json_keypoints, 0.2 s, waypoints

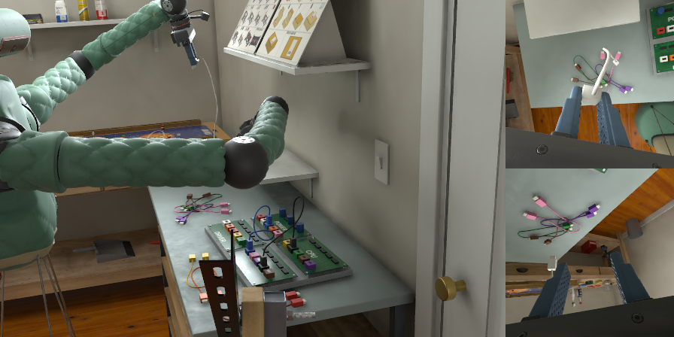R 748 187 277, -46 53 -71, -76 -65 0, 48. L 683 434 561, 28 13 -95, -37 -90 -23, 19. Base. Camera 262 -1561 745, 28 92 -28, 95 -31 -5
{"right": {"points": [803.9, 123.0, 362.2, 774.2, 209.1, 277.0, 722.7, 164.6, 277.1]}, "left": {"points": [649.8, 417.9, 675.2, 675.8, 416.1, 556.4, 690.3, 451.0, 565.4]}, "base": [0.0, 0.0, 0.000]}

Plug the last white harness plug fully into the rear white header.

{"right": {"points": [803.8, 122.6, 362.3, 774.1, 208.7, 277.1, 722.7, 164.2, 277.3]}, "left": {"points": [631.0, 388.0, 697.1, 660.1, 394.5, 580.4, 667.6, 412.4, 585.0]}}
